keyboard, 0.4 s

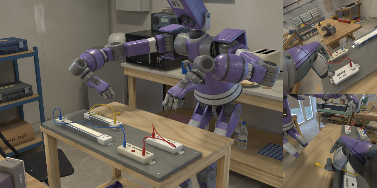R -171 580 1744, 33 88 34, 71 0 -70, 12, tips 18 28 106, 17 66 108, 6 43 74, -10 40 66. L 113 503 1345, -19 97 12, 75 7 66, 12, tips 18 -28 107, 17 -66 108, 6 -43 74, -10 -40 66. Base. Camera 689, 0 31 95, 100 1 0

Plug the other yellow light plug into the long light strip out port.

R> a1 r11 w1 e10 L> a21 f4 w45 i2 e11 l1
